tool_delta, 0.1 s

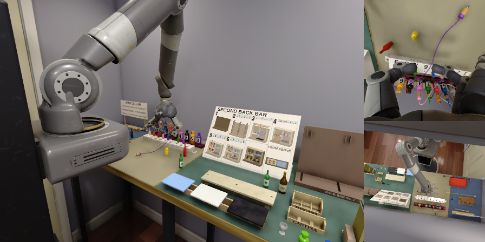R -79 309 944, 0 99 14, -91 -5 40, 33, tips 0 -29 158, 30 125 157, 0 27 160, -30 125 157. Base. Camera 1275, 0 25 97, 100 -1 0

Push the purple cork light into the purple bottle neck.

R520520500499517509499t500500500i500501499m500500500r500499500 B500500500
